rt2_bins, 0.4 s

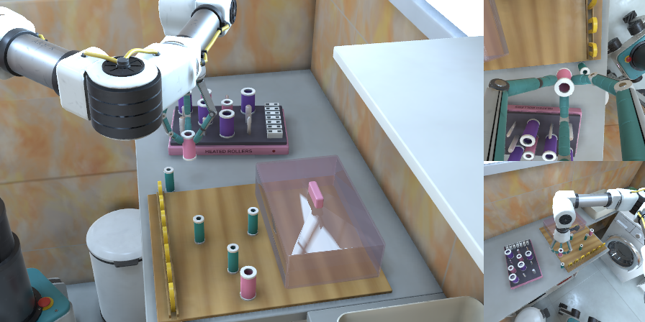R 366 -376 972, 0 0 -100, -33 94 0, 24, tips 0 -19 199, 16 9 199, -15 9 199. Base. Camera -328 -1226 1678, 58 57 -58, 71 -71 0

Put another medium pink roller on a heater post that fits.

0 172 189 134 128 128 128 242 128 128 128 128 128 128 128 128 128 128 128 128
